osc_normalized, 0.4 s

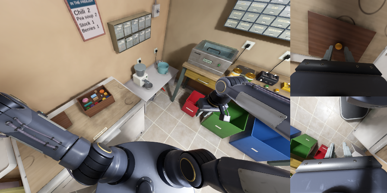R 291 -289 264, 0 0 -100, 0 100 0, 27. L 264 704 69, 0 0 -100, -86 50 0, 37. Base. Head 2 53. Camera 45 4 737, 60 2 -80, 4 -100 0

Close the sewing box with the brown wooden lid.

[0.000, 0.000, 0.000, 0.000, 0.000, 0.000, 0.51, 0.002, -0.005, -0.016, 0.000, 0.000, 0.000, 0.33, 0.000, 0.000, 0.000, 0.000, 0.000]
